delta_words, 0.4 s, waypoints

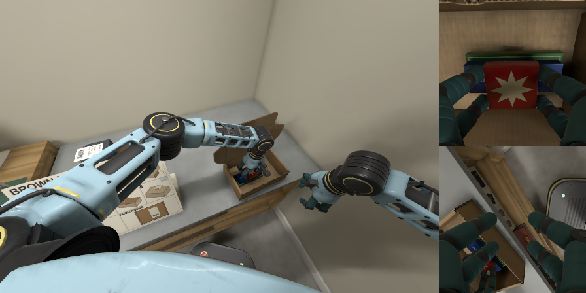R 292 480 177, 4 98 17, -19 17 -97, 31, tips 18 -24 131, 19 24 131, -19 24 131, -19 -24 131. L 137 591 322, 0 100 -1, -92 -1 -40, 50, tips 18 31 131, 19 -34 131, -19 -33 131, -19 33 131. Base. Camera 1432, 0 79 62, 100 0 0

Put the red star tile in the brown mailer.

R right 0 close 1t500500500i500501499m500500500r500500501 L left 1 down 11 away 1 tipaway 0 close 15t500490498i500518496m500517496r500483497 B500500500
